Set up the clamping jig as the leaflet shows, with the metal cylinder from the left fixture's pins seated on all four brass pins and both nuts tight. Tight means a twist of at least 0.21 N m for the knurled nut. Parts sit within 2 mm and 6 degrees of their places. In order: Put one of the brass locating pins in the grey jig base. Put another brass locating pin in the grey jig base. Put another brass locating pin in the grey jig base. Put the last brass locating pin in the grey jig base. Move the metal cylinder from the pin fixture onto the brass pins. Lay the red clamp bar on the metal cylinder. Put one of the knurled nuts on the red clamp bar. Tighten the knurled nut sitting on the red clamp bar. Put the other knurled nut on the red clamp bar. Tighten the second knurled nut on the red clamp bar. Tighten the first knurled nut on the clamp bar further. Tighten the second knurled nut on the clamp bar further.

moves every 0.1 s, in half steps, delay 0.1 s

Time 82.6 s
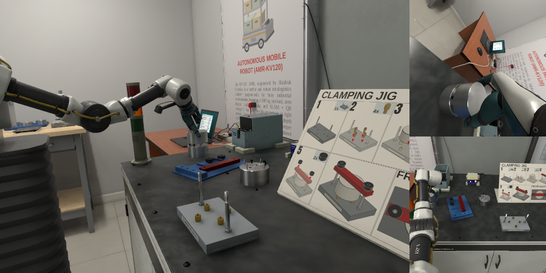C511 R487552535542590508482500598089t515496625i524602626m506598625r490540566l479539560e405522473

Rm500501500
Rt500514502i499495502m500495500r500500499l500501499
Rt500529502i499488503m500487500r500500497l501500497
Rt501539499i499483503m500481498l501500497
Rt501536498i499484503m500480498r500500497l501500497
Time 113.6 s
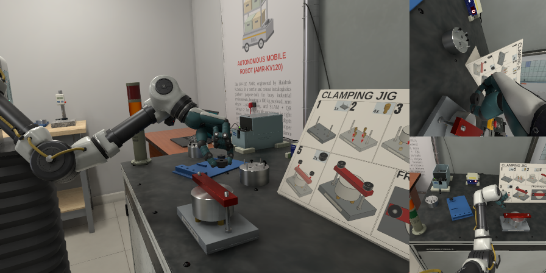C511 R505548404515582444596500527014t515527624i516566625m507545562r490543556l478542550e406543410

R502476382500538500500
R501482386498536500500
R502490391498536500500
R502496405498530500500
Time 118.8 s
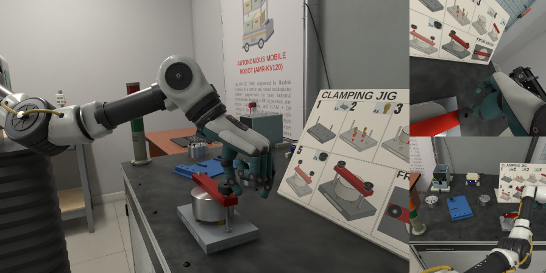C511 R513549360500600500596500471015t515528623i515573626m506543574r490541566l479539560e414518386

R465494532t500493501
R484498542t502493501
R506500544t504493501
R522500537t507496501
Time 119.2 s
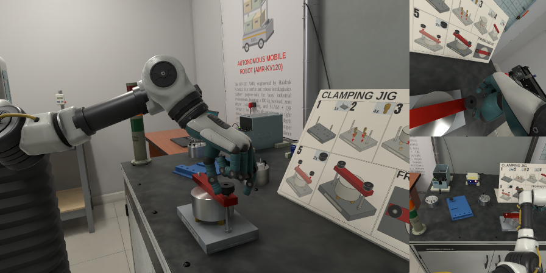C511 R507548365500600499596499471023t509520624i515573626m506543574r490541566l479539560e406521377

R534498523t509501501
R542498506t509507500
R537498485500500500500t506512500
R525498464t501515499
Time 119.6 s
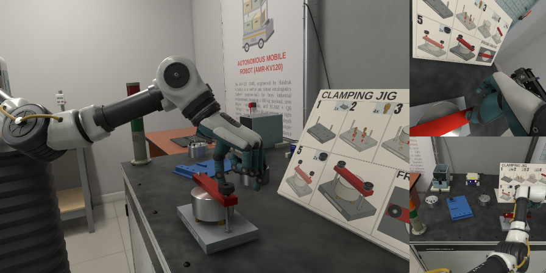C511 R515549368500600500596500471030t521513625i515573626m506543574r490541566l479539560e414520389

R497496453t497512499
R470496456t495507499
R451496477t493500500
R448496505t492495501
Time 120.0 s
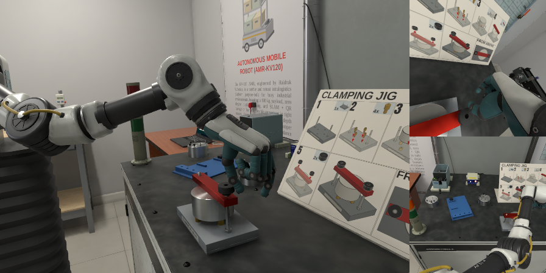C511 R514549361500600500596500471012t521531623i515573626m506543574r490541566l479539560e414518386

R462498531t493491502
R482498543t497488502
R504498543t501489501
R522500537t506492501
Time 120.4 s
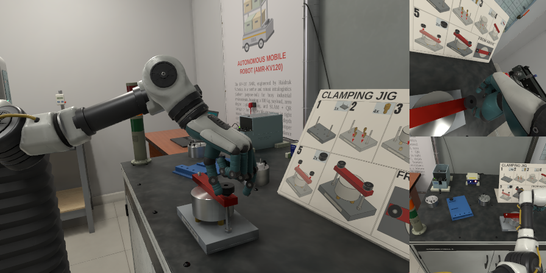C511 R507548365500600499596500471022t508521624i515573626m506543574r490541566l479539560e406521377

R534500523t508498500
R542498506t509505500
R536498482t507511500
R525498464t503516500
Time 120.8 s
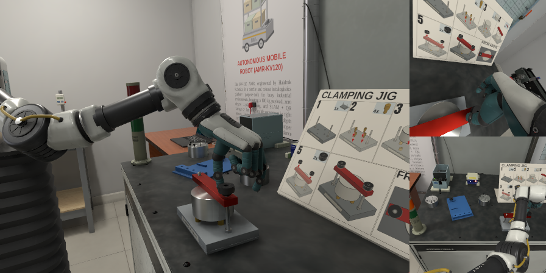C511 R515549368500600500596501471034t520509625i515573626m506543574r490541566l479539560e414520389

R499496451t498516499
R472494454t495511499
R452494473t492504499
R447496500t491497500
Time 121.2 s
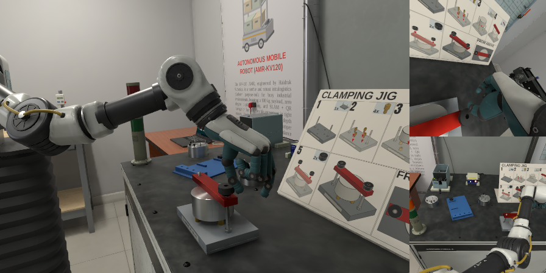C511 R514549361500600500596500471013t522530623i515573626m506543574r490541566l479539560e414518386

R460498529t492492501
R481498545t496489502
R506498546t500491502
R521498539t505493502
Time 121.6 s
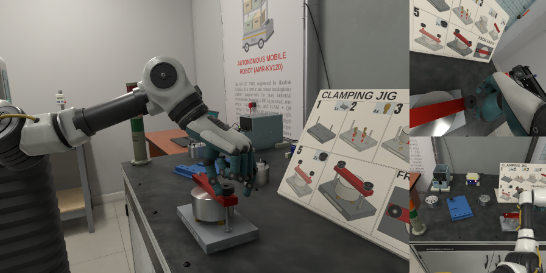C511 R507549365500600499596500471021t507522623i515573626m506543574r490541566l479539560e406521377

R535498521t508498501
R542498504t510505501
R538498483t508511500
R525498464t504517499
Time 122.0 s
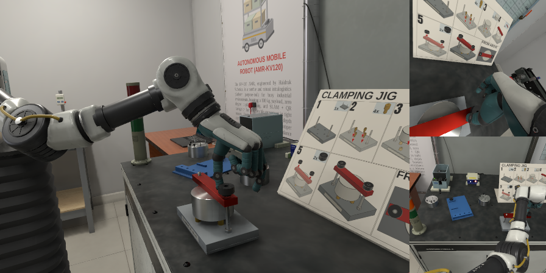C511 R514549369499600500596501471037t517506625i515573626m506543574r490541566l479539560e412521386

R499498451t498517499
R472496452t494511499
R452496473t492504499
R447496500t491497500
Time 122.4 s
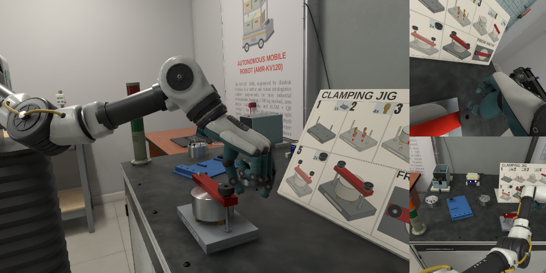C511 R514549361500600500596500471012t521531623i515573626m506543574r490541566l479539560e414518386

R460498529t493492501
R480498543t497488502
R504498545t500489502
R521498539t505492502
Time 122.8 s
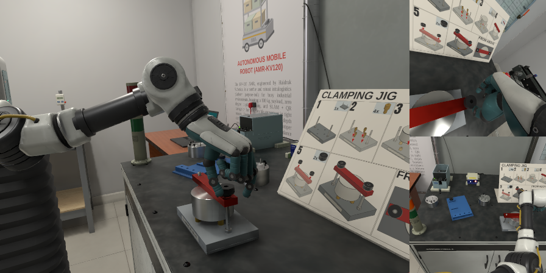C511 R507549365500600499596500471021t507523623i515573626m506543574r490541566l479539560e406521377

R537498521t508498501
R542498504t510504501
R538498483t509511500
R529496465t504516499
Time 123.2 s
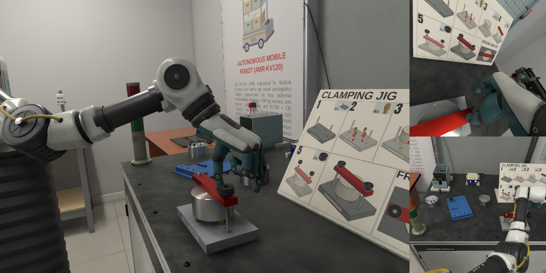C511 R514549369499600500596501471037t517507625i515573626m506543574r490541566l479539560e412521386

R521496455t498517499
R514494460t495511499
R506494481t495504500
Rt496498500
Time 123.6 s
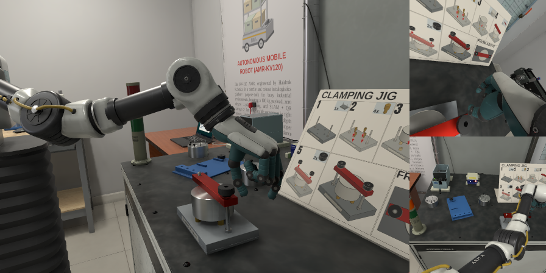C511 R518550361499600500596501471019t519525624i515573626m506543574r490541566l479539560e418515391

Rt497496500
Rt499496500
hold
R496496499
R494494501
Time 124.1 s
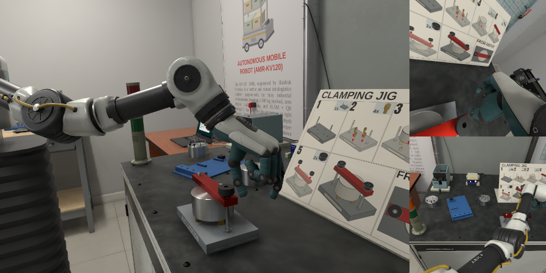C511 R518550361500600500596500471023t515521624i515573626m506543574r490541566l479539560e419514392

R488494510
R479496516500502498500
R469496502
R461496482
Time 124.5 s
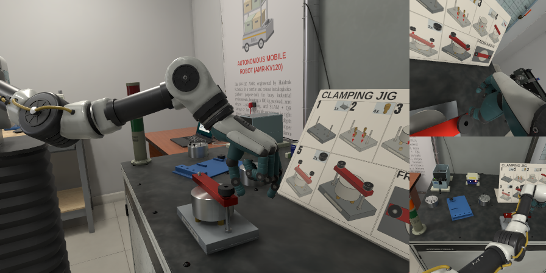C511 R517549363500600500596500471023t515521624i515573626m506543574r490541566l479539560e417516390

R452496485
R448498505t499492501
R462498529t500491502
R482498543t501491502
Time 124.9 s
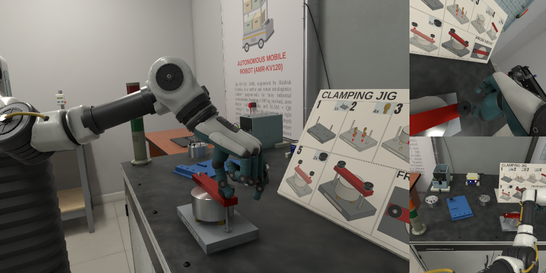C511 R510549361501600499595499470019t514525624i515573626m506543574r490541566l479539560e408520378

R504496543502500500500t502495501
R520498536t504499500
R523498531t504502500
R520496526t503505499
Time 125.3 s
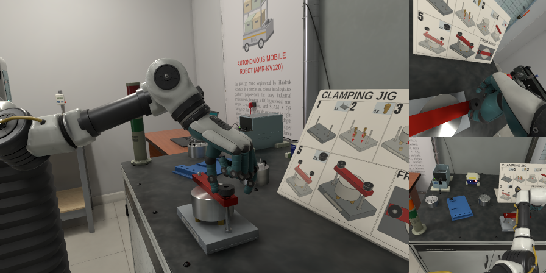C511 R509549368500600500595500470030t514513625i515573626m506543574r490541566l479539560e408522380

R531496506t501506499
R544494482t499504500
R537496456t499502500
R515496440t499501500
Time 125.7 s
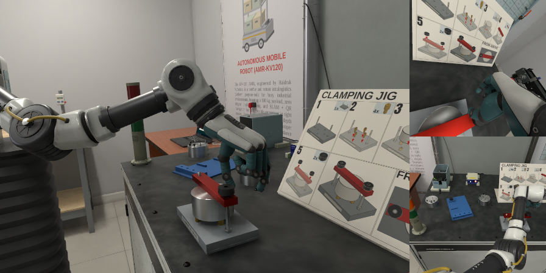C511 R517549368500600501596500470024t516519625i515573626m506543574r490541566l479539560e418517392

R499496451
R494494477
hold
hold
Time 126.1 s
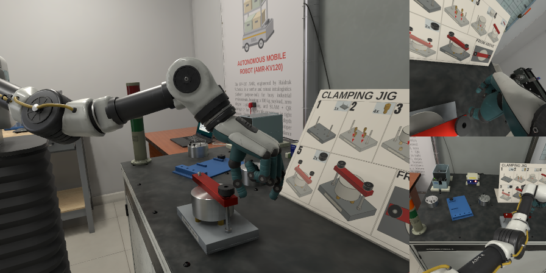C511 R518550361500600501596500470023t515520625i515573626m506543574r490541566l479539560e419514392

hold
hold
hold
R494494501
hold
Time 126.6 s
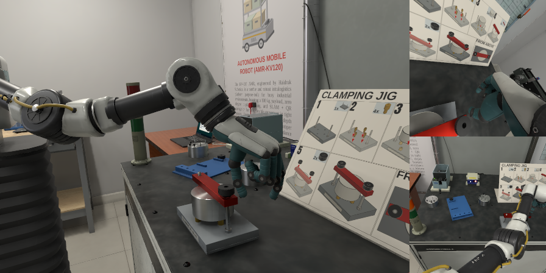C511 R519550361500600500596500470023t515520625i515573626m506543574r490541566l479539560e419514392

R494494501
hold
hold
R488496512
R478496518500498502500
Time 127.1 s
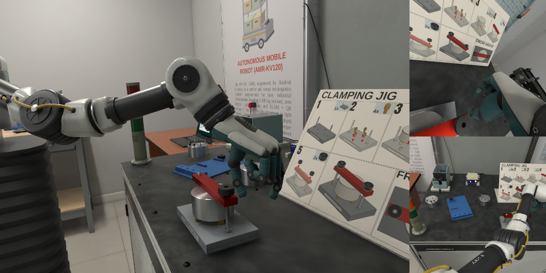C511 R518549361500600500595500470023t515520625i515573626m506543574r490541566l479539560e419514391

R467496504
R460494484500500500500
R452496487t499494501
R450498507t499491501
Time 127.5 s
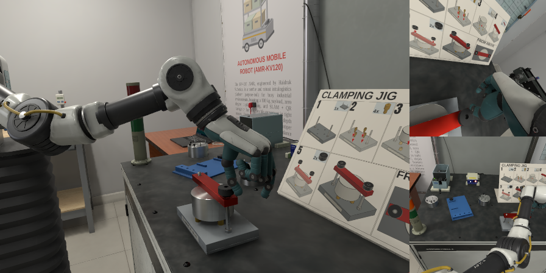C511 R514549361500600500596500471016t516527624i515573626m506543574r490541566l479539560e413518385

R462498529t500490501
R482496539t502493501
R505496540t503496500
R520496532t503499500
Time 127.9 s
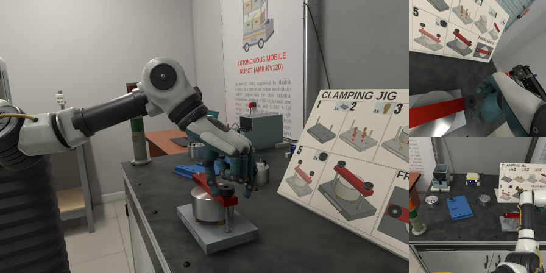C511 R507549364500600500596500471026t513517625i515573626m506543574r490541566l479539560e405521377

R532498516t503502500
R538498505t502505500
R539496499t501509500
R533496496t498513499
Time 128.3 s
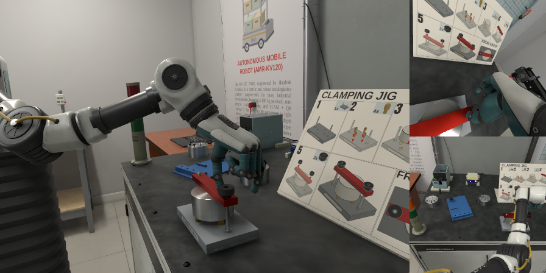C511 R513549369500600500596500471034t518509625i515573626m506543574r490541566l479539560e412522386

R522496470t497512499
R510496447t498505499
R498494455t499500500
R493494480t499498500
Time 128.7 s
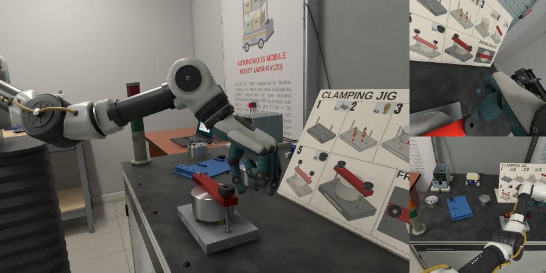C511 R518550363499600500596501471021t516523624i515573626m506543574r490541566l479539560e419515392

hold
hold
Rt500499500
hold
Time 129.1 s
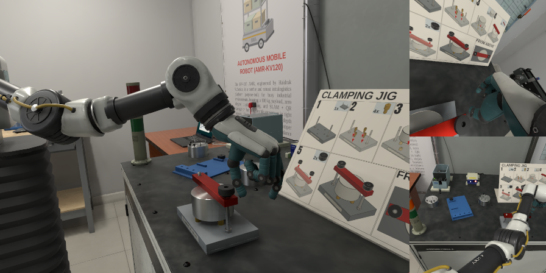C511 R518549361500600500596500471023t515521624i515573626m506543574r490541566l479539560e419514392

R496494501
R496486501
R495474505
R495462515502500500500
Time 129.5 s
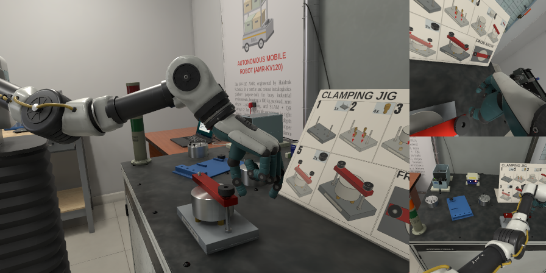C511 R518548361500600500596500471023t515520624i515573626m506543574r490541566l479539560e419514392

R492458533504502499500
R490470563507504497500
R485486589509506496500
R486498607511506494500
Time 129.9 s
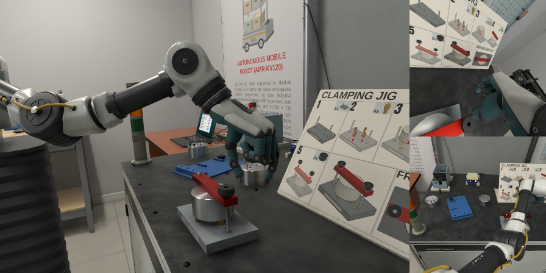C511 R518543369501600503595500469023t515520624i515573626m506543574r490541566l479539560e418515391

R486502615513508494500
R485508621515508495500
R486508619514508492500i500501500
R486508619513508494500
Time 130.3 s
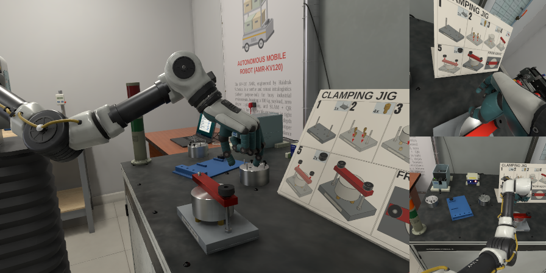C511 R516544395507599512593498463023t515520624i515574626m506543574r490541566l479539560e414527398

R488506620513508494500
R488506620515508495500
R486508619514508492500t500499500
R486508619513508494500
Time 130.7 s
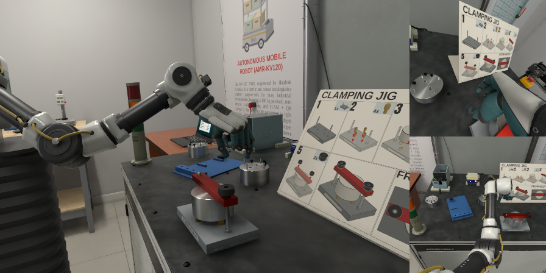C511 R515546416511597520591498458024t515520624i515574626m506543574r490541566l479539560e414533407

R485508621513508494500
R487508622513508494500
R486510619514506492500
R486512619514506492500
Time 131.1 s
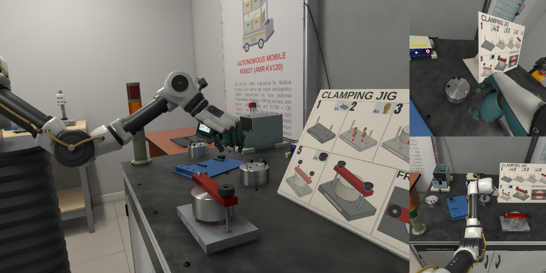C511 R513548440517595527588498453024t515520624i515574626m506543574r490541566l479539560e412538424

R486514617514508492500
R486520617513508494500
R486524617513508494500
R486526615513508494500
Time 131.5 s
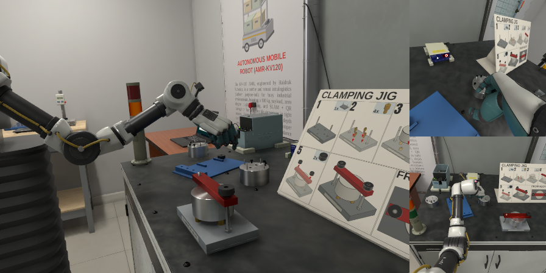C511 R512552463523591535586498448024t515520624i515575626m506543574r490541566l479539560e408541440

R488528618514508492500
R486528615512508492500
R486530615512508492500
R487528612513508494500
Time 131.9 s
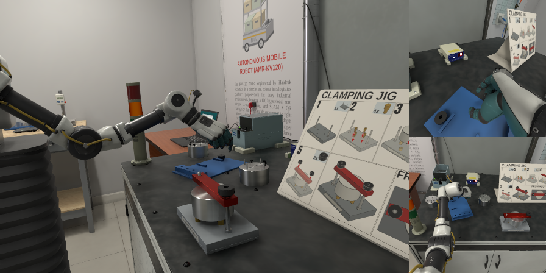C511 R511558486529587541583499444024t515520624i515575626m506543574r490541566l479539560e403540455

R487528601511506494500
R489526581509504496500
R492522553507502495500
R495512528
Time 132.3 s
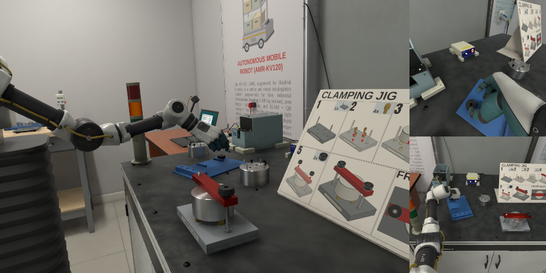C511 R510564505533583545580500440024t515520624i515575626m506543574r490541566l479539560e400536465

hold
hold
hold
hold
hold
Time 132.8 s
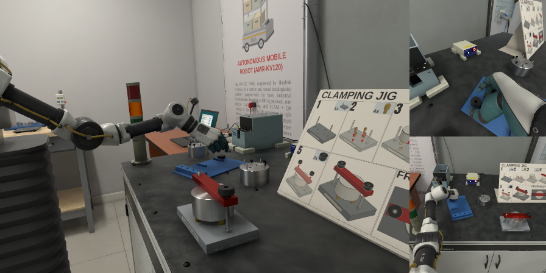C511 R509565507534582546580500440024t515520624i515575626m506543574r490541566l479539560e400535467

hold
R500498498
R500498498500502500500
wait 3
R498510502
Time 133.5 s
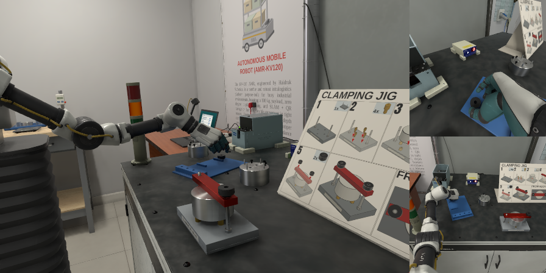C511 R510566507535582546580500440024t515520624i515575626m506543574r490541566l479539560e400535467

R498524502
R498530502
R498524502
R498514500
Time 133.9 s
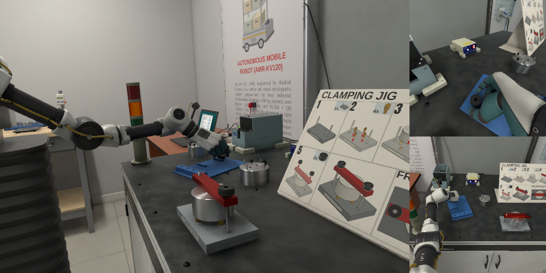C511 R510570507534582546580500440024t515520624i515575626m506543574r490541566l479539560e400535466

hold
hold
Rt500505500i500494500
R496496501
Ri500494499
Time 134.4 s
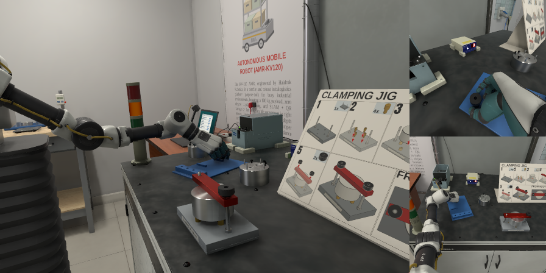C511 R510572507535582546580500440023t515521624i515573626m506543574r490541566l479539560e400535466

Rt500503500i500494499
Rt500503500i500495500
Rt500503500i500499500
Rt500504499i500497499m500500499l500500499
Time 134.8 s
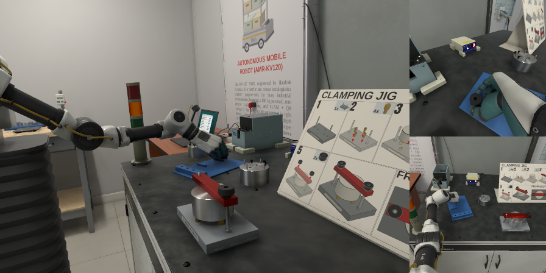C511 R510572507535582546580500440016t515525624i515567625m506543574r490541566l479539560e400535466

Rt501509498i502490497m500500497r500500497l500500497
Rt501514496i502485495
Ri502486496m500500497r500500497l501500497
Rt501515496i501486496m500500497r500500497l501501498
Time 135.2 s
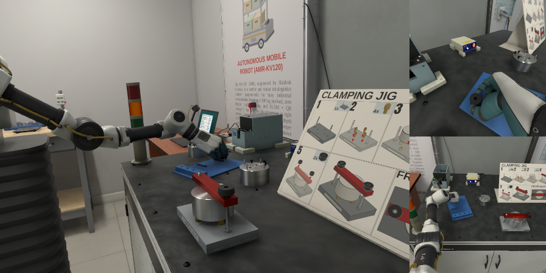C511 R510572507534582546580500440013t515526624i516566625m506543572r490541563l479539557e400535466

Rm500500497l501501498
Ri502486496m500500497r500500497l500500498
Rm500500497l500500498
R498490500m500500497r500501497l500500498
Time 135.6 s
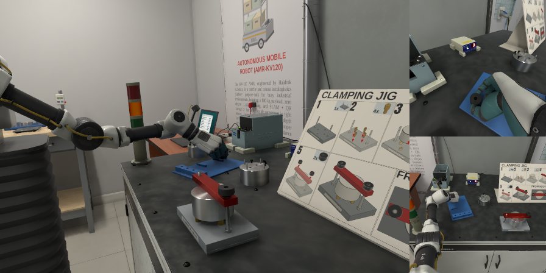C511 R510572507534582546580500440013t515527624i515566625m506544568r490541560l479540555e400535466

R498480500
R495466493t502514497m500500497r500501498l500501498
R493456480498502500500
R490452457500508500500
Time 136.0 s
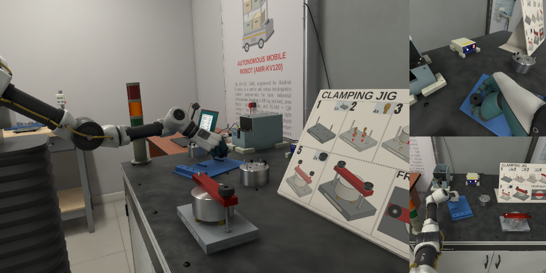C511 R510569507535582546580500440013t515527624i516566625m506544565r490541557l479541552e400535466

R487456428500514500500m500501499r499501499l500501499
R481466405500518500500
R480472390498520500500
R479474386498522500500
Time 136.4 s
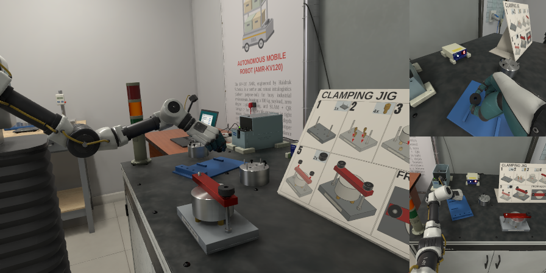C511 R508561494538582543575500434013t515527624i516566625m506544563r490542556l478542551e397541462

R479474384500522500500
R479474384500522500500
R479476382500522500500
R479476386500522500500
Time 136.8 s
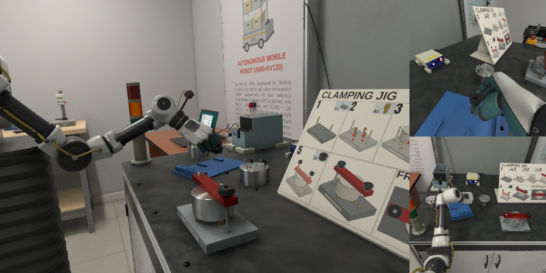C511 R503556468545582536563500422013t515527624i516566625m506545563r490542556l478542551e394550448

R479474384498522500500
R481474386498522500500
R479474384500522502500
R479474384500522502500
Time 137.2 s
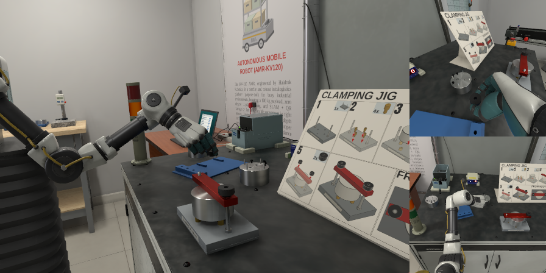C511 R499552445550582529551500414013t515527624i516566625m506545563r490542556l478542551e395553433

R479472384500522500500
R479474384498522500500
R479476386498522500500
R480478390500522500500
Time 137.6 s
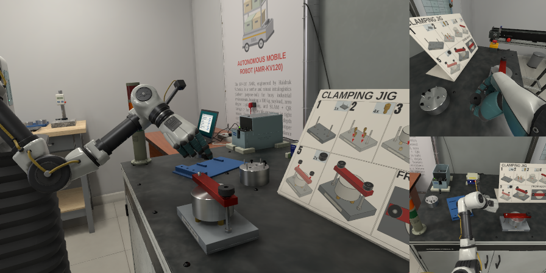C511 R495548422553582521537500407013t515527624i516566625m506545563r490542556l478542551e395552412

R481482393500522500500
R484488410500518502500
R488498435500512502500
R491502462500508500500
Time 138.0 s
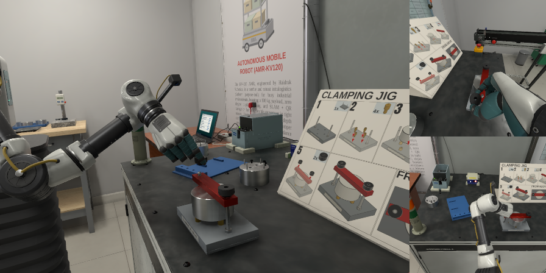C511 R492545404556582515526500403013t515527624i516566625m506545563r490542556l478542551e394548396

hold
R496498499
R498496502
hold
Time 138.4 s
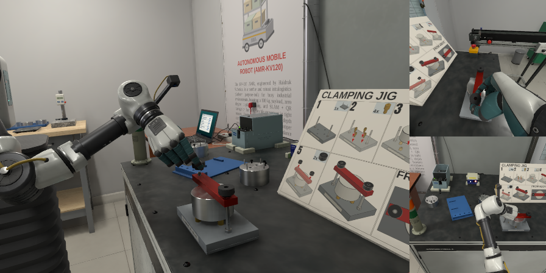C511 R491546399556582513523500403013t515527624i516566625m506545563r490542556l478542551e393546390

hold
R500500500502500502500
R500504498504500503500
R500506500
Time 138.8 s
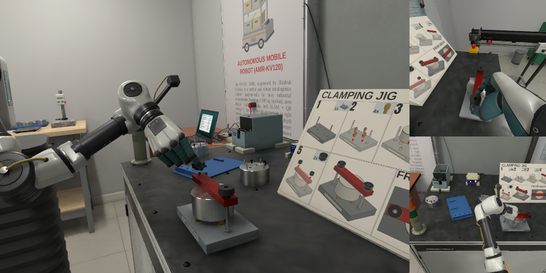C511 R491546398556582513523501403013t515527624i516566625m506545563r490542556l478542551e393545390

R498506500
R498504502
R498504502
hold
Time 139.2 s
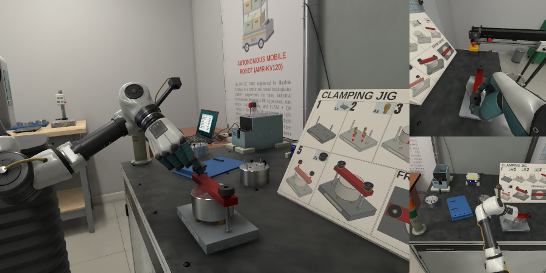C511 R491548398555582514523502403013t515527624i516566625m506545563r490542556l478542551e392545389

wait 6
Rt501507498i501493498
Rt499500500i500499500
R499498504t500498500i500502500
Rt500496500i500504500
Rt500496500i500504500
